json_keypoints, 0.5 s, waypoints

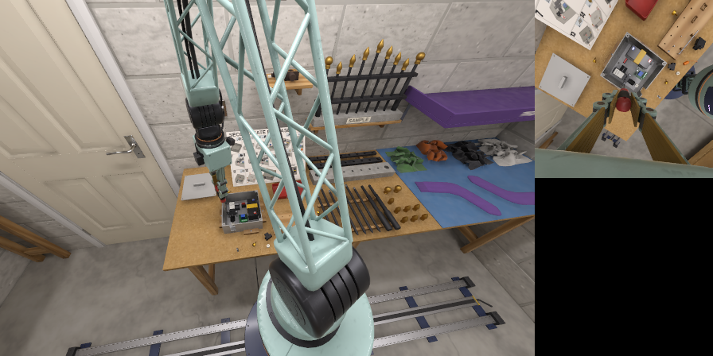R 497 -118 1047, 2 4 -100, -97 26 -1, 30. Base. Head -51 47. Camera 30 149 1653, 43 -53 -73, -77 -63 0
{"arm": {"points": [493.9, -123.0, 1167.2, 521.1, -124.9, 1047.7, 472.3, -111.8, 1047.0]}, "base": [0.0, 0.0, 0.000], "head": [-0.883, 0.820]}

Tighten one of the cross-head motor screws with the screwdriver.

{"arm": {"points": [494.1, -121.5, 1165.2, 505.7, -125.6, 1045.5, 491.0, -111.6, 1045.3]}, "base": [0.1, 0.1, 0.000]}
